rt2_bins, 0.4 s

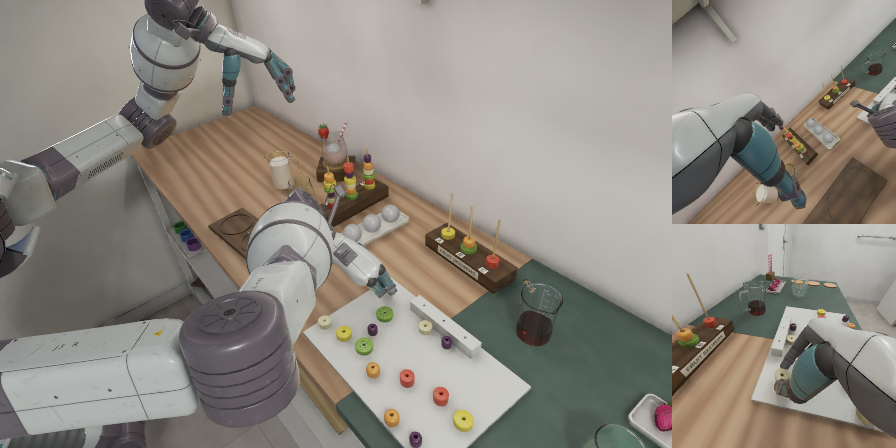R 837 -45 50, 45 10 -89, 22 -97 0, 8, tips 21 38 153, 24 79 155, 9 54 81. L 689 274 398, 0 0 -100, -100 0 0, 119, tips 21 14 152, 30 -130 154, 6 -130 154. Base. Camera 584 -699 756, 19 78 -60, 94 -32 -11

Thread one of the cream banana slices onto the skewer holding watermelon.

0 181 119 169 128 128 130 255 127 122 130 127 134 130 128 130 127 128 128 128 128 128 128 0 128 128 128 128 128 128 128 128 128 128 128 128
